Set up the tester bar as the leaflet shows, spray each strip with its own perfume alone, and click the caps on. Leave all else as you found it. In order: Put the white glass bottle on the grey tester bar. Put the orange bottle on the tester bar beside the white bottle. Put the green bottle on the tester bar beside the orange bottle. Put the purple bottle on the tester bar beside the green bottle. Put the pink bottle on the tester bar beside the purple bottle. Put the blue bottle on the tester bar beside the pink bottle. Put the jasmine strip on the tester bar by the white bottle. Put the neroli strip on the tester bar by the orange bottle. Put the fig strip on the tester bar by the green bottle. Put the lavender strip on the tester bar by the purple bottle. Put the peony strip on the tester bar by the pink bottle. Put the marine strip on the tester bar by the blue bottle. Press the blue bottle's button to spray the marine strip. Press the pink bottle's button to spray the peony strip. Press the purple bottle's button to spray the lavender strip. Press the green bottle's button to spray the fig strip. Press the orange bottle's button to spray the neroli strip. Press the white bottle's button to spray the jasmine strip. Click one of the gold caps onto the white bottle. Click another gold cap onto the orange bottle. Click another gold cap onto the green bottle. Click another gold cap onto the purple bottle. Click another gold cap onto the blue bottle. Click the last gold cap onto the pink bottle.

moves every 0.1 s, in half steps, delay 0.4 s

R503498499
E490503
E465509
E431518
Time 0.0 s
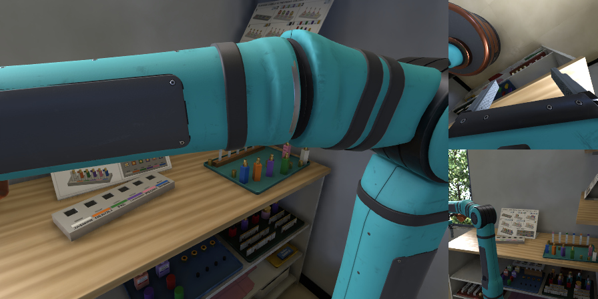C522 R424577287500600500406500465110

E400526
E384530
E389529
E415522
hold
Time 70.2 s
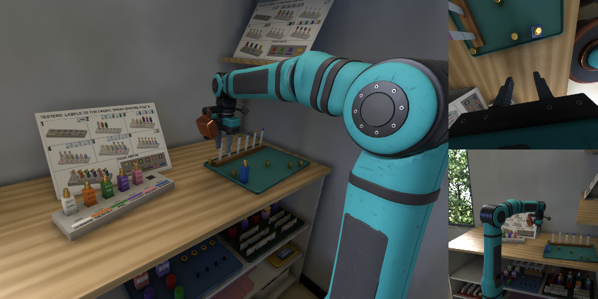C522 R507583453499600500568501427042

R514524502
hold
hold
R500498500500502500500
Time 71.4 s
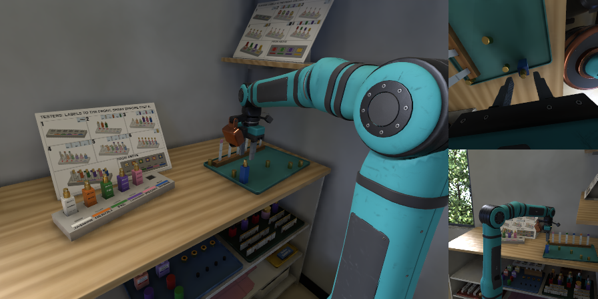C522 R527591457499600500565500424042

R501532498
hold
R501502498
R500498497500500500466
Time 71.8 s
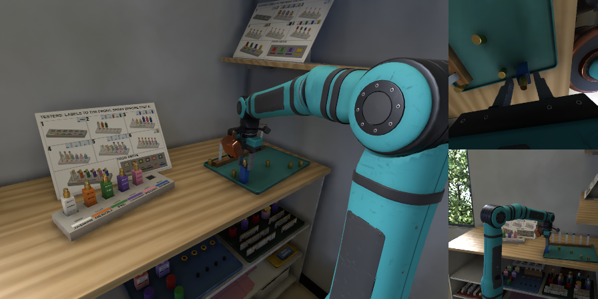C522 R526603457500600500565500424040

hold
hold
hold
R501494498
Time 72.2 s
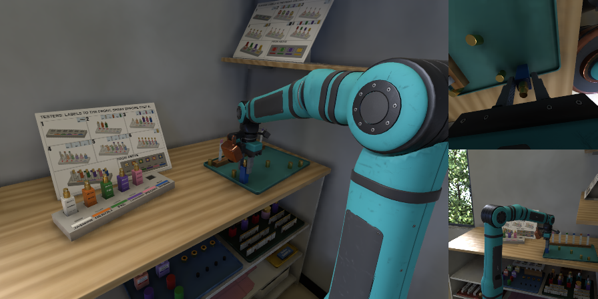C522 R526606457500600500565500424027

R501480498
R500460500
R498420499501502498500
R491392498501508498500
R460398494500536500500
R426430492500568500500
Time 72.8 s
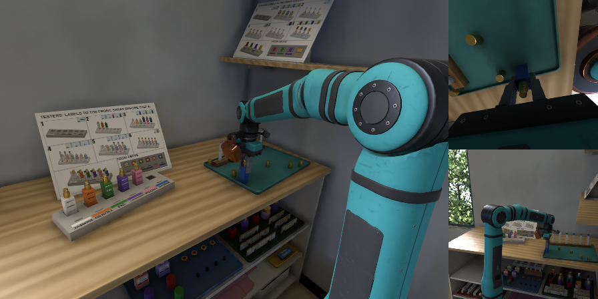C522 R526606457500600500565500424026

R396468490500596500500
R384488490500608500500
R382496486499610502500
R382500487500610502500
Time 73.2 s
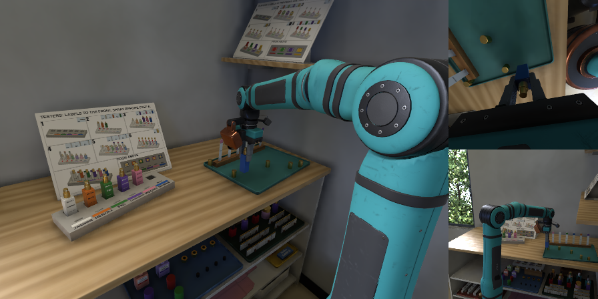C522 R525591457500600500561500421026

R381502488500610502500
R381500488502612502500
R382500486502612501500
R383500487501612502500
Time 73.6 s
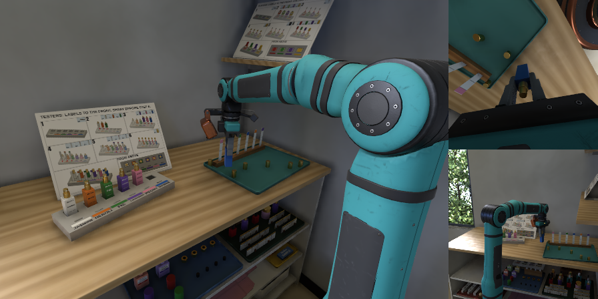C522 R507587456501600500509500400026

R382500488500612500500
R382502488498612501500
R380502488500610500500
R382500487502610501500
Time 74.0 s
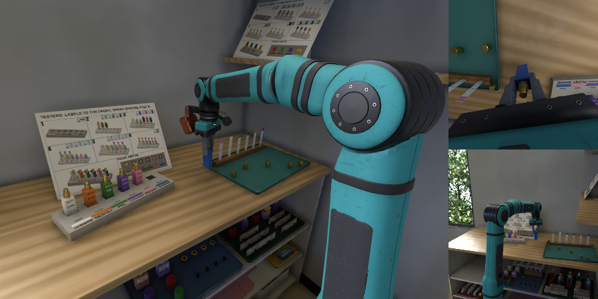C522 R487588454500600500448500415026

R382500487502610501500
R384500488500612502500
R387500489500608502500
R395500490500602502500
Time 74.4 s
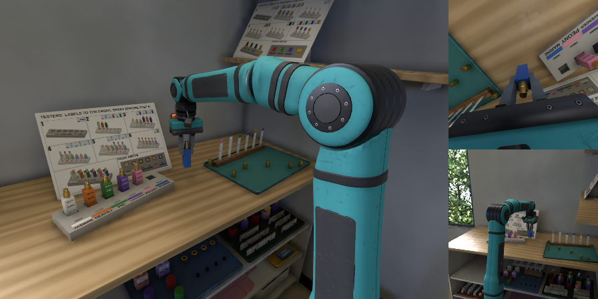C522 R467588452500600500407500463026

R417500490500580500500
R443500494500556500500
R472500495500530500500
hold
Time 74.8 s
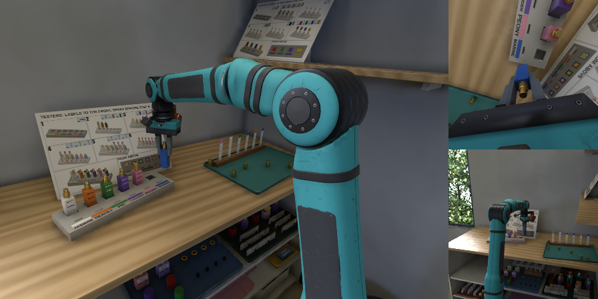C522 R448589450500600500403500525026

hold
R502496499
hold
hold
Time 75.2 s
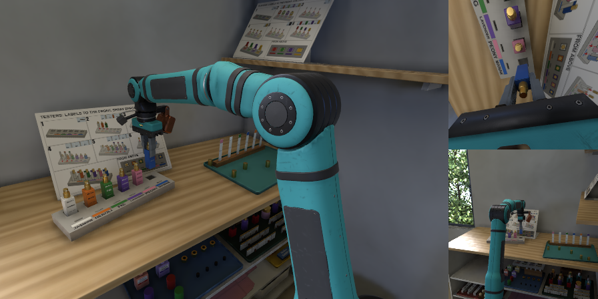C522 R436590449501600500420500560026

R504508499
R504520499498500501500
R504538499
R503550500
R502550499
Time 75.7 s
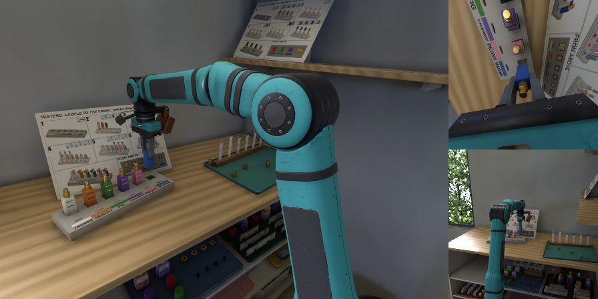C522 R435590449501600500421500561026

R502544499
R502536499
R502532499
R504528499
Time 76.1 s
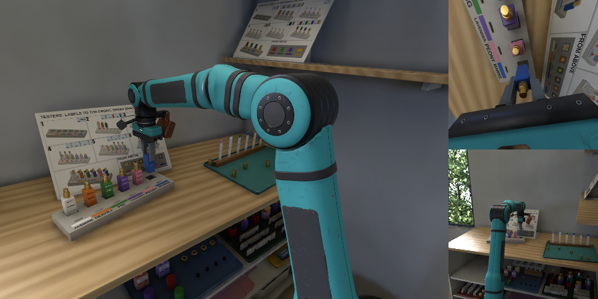C522 R436596449500600499421500561026

R503522500
hold
R502504499
hold
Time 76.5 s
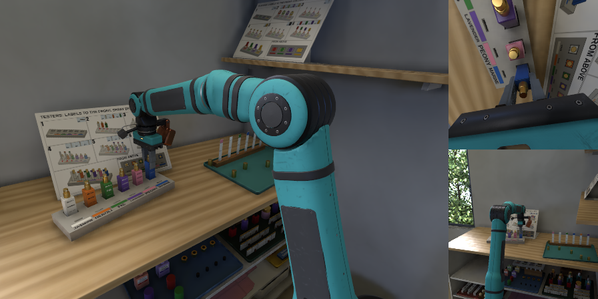C522 R436602449500600499421500561026

hold
R502498499500500500513
hold
hold
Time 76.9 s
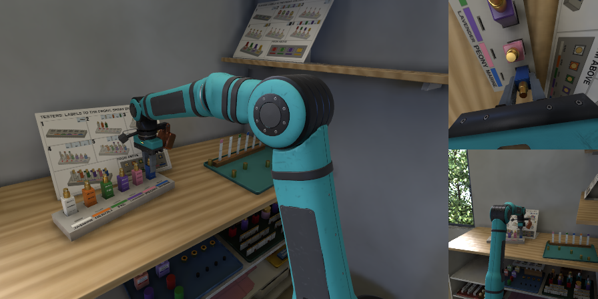C522 R436606449500600500421500561026

hold
R503488498
R503472498
R504440499501500502500
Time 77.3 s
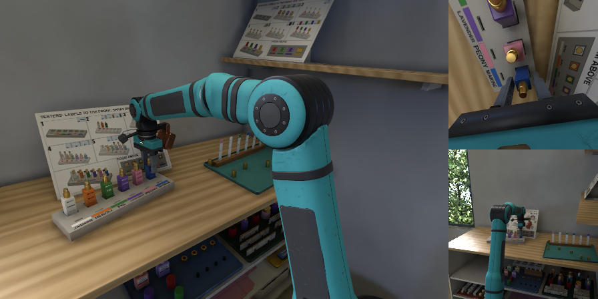C522 R435606449500600500421500561039

R507402502
R530388520
R565402546500504500500
R602434571498506501500
R623460587498508501500
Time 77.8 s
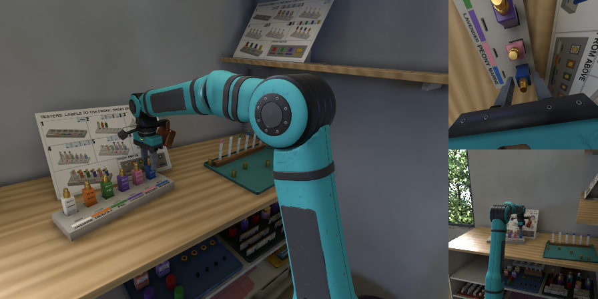C522 R436601449500600500421500561039

R633474594500506500489
R633480595502506499500
R636484596502506499500
R636484595502508499500
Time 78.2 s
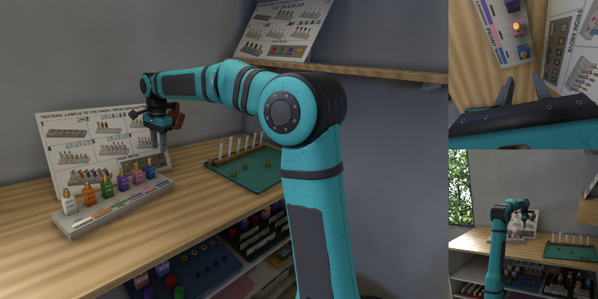C522 R446586457499600500422500562039

R637484596500508500500
R637484596502508499500
R635484597501508499500
R634484594501508499500
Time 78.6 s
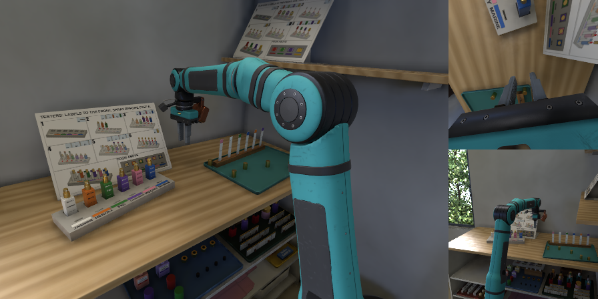C522 R470583475499600500425499566028

R631488594
R627496589500506497500
R604510575
R569526547501504499500
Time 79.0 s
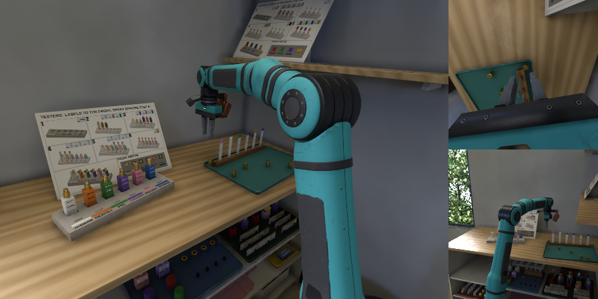C522 R493580491499600500428499569028

R534530523
hold
R503506500
hold
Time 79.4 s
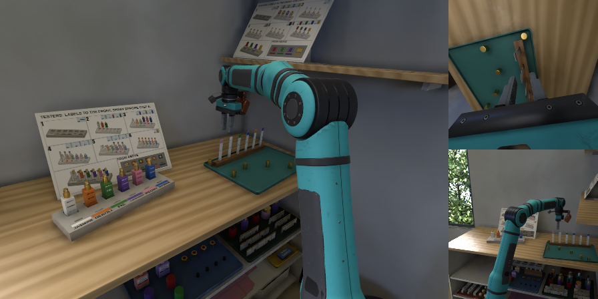C522 R509580503499600499430500571028

hold
hold
hold
R497498497
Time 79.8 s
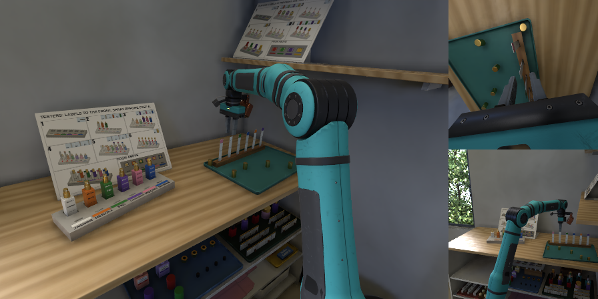C522 R512584505499600500430499571028

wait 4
R500512497499500499500
R500528497
R500556497499502499500
R500574497
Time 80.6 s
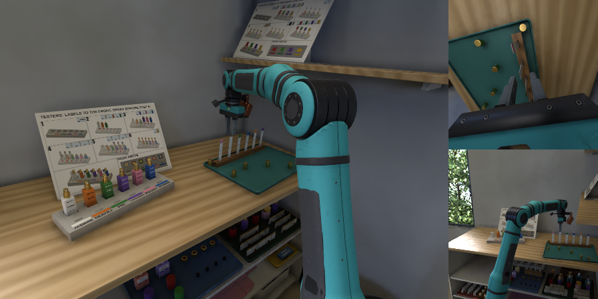C522 R512584505499600500430499571028

R500574497
R500558497500500500488
R501532499
R501514499
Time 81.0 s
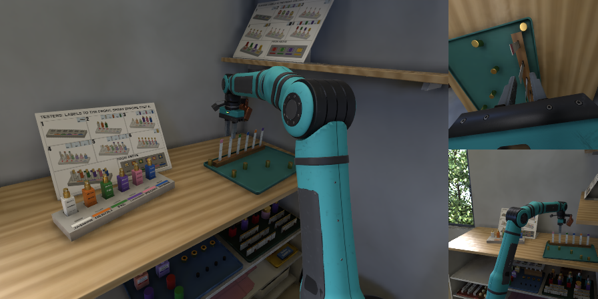C522 R512590505500600499430500572028

hold
R500498497500500500484
hold
R499494499
